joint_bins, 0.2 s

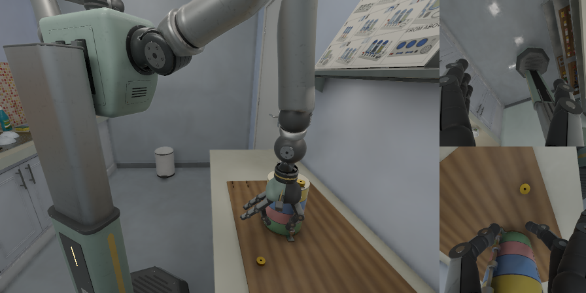R joints 18 118 -97 117 -11 0 -10, 86 -590 960, 1 0 -100, -11 99 0, 39, tips 0 -29 145, 23 100 131, 0 28 147, -23 102 129. L joints -8 140 22 112 -73 48 -136, 430 360 1371, 0 0 -100, 0 -100 0, 126, tips 0 76 145, 23 -74 147, 0 -74 147, -23 -74 147. Torso joints 905. Base. Camera -412 -632 1367, 85 40 -35, 44 -90 2

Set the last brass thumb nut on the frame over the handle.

125 107 109 120 148 114 120 79 128 128 128 128 128 128 128 128 128 128 128 128 128 128 128 128 128 128 128 255 128 128 128 128 128 128 128 128 128 128 128 128 128 128 128 128
